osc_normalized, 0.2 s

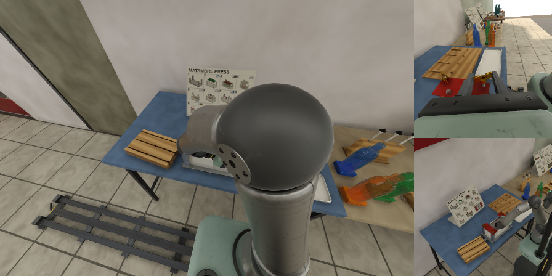R 331 95 986, 23 -90 -38, -97 -25 0, 42. Base. Head 12 50. Camera 8 167 1449, 63 14 -76, 22 -98 0

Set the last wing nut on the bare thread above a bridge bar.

[0.002, 0.000, -0.029, 0.000, 0.000, 0.007, 0.41, 0.000, 0.000, 0.000, 0.000, 0.000]
